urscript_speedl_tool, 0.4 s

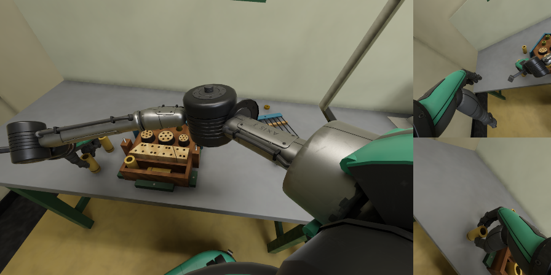R -345 434 290, 0 100 0, -24 0 97, 23, tips 15 29 125, 24 67 125, 6 66 125, -10 43 56, -22 42 51. L -464 108 90, 0 100 0, 32 0 -95, 96, tips 15 12 123, 21 -106 124, 4 -106 125, -13 -107 122, -28 -104 102. Base. Head -28 43. Camera 505, 3 74 67, 100 -4 0

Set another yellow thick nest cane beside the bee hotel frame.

speedl(in_tool([0.000, 0.000, 0.011, 0.01, -0.02, 0.00]), a=5) # right
rq_move(233) # right
set_thumb([-0.001, -0.003, 0.000]) # right
set_index([0.000, 0.002, 0.000]) # right
set_middle([0.000, 0.000, 0.000]) # right
set_ring([0.000, -0.001, 0.003]) # right
set_little([0.000, 0.000, 0.000]) # right
speedl(in_tool([0.000, 0.000, 0.000, 0.00, 0.00, 0.00]), a=5) # left
rq_move(0) # left
set_thumb([0.000, 0.000, 0.000]) # left
set_index([0.000, 0.000, 0.000]) # left
set_middle([0.000, 0.000, 0.000]) # left
set_ring([0.000, 0.000, 0.000]) # left
set_little([0.000, 0.000, 0.000]) # left
set_base([0.000, 0.000, 0.000])
set_head([0.00, 0.00])
